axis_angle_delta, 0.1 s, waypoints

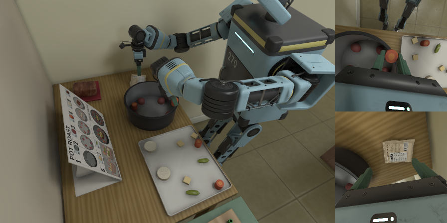R 517 -300 127, 0 0 -100, 0 -100 0, 110. L 375 34 162, -36 -3 -93, -9 100 1, 33. Base. Camera 591 693 808, -19 -66 -72, -98 19 8

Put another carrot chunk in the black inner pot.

right position: 0.0 0.0 0.1; rotation: 0.40 -0.92 -0.05 0.1
left position: 2.1 -5.6 -1.0; rotation: -0.06 -0.23 0.97 2.3; gripper: 3.0
base: 0.0 0.0 0.0
